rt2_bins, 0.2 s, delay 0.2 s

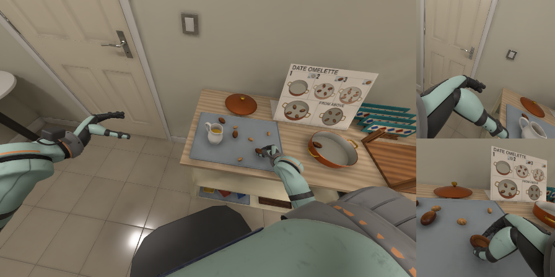R 342 -402 25, 51 26 -82, 46 -89 0, 12, tips 13 22 104, 13 56 105, 6 36 59. L 452 108 286, 13 -89 -45, -99 -16 3, 81, tips 13 10 103, 18 -89 104, 3 -89 105. Base. Camera 115 -26 605, 54 -22 -81, -34 -94 3

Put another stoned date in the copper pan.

0 124 105 141 128 128 109 255 128 128 128 128 128 128 128 128 127 128 128 128 128 128 128 0 128 128 128 128 128 128 128 128 128 128 128 128
